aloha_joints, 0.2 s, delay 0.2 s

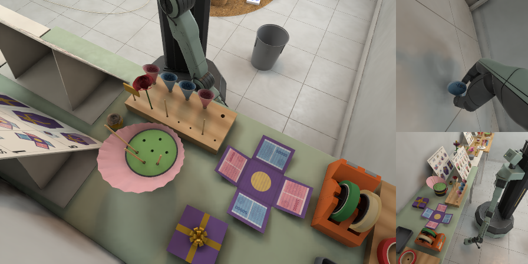R joints -56 18 45 -49 -66 62, 459 302 52, 4 -46 -88, 99 12 -2, 18, tips 20 29 148, 21 79 150, 8 53 77, -13 50 69. Torso joints 111. Camera 944 165 1369, -46 -2 -89, -11 99 4
[-0.986, 0.317, 0.792, -0.859, -1.148, 1.079, 0.15, 0.020, 0.029, 0.148, 0.021, 0.079, 0.150, 0.008, 0.053, 0.077, -0.013, 0.050, 0.069, 0.111]

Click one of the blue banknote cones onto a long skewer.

[-0.993, 0.257, 1.007, -0.814, -1.256, 0.962, 0.03, 0.020, 0.037, 0.147, 0.022, 0.073, 0.148, 0.008, 0.054, 0.076, -0.013, 0.052, 0.067, 0.111]
